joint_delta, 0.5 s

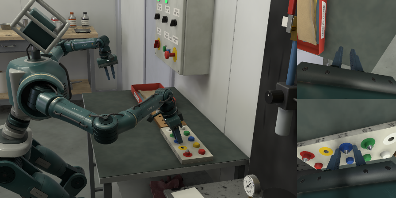R joints 73 47 -66 85 66 -84 34, 591 -294 38, 34 -1 -94, -1 100 -1, 34. L joints 118 76 -100 119 -84 93 -46, 402 333 143, 21 0 -98, -98 0 -21, 20. Torso joints 246. Base. Camera 138 -1499 679, 24 91 -34, 97 -25 1

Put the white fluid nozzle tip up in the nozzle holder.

R532500491500518482502500 L499500500500499499500500 B500500500
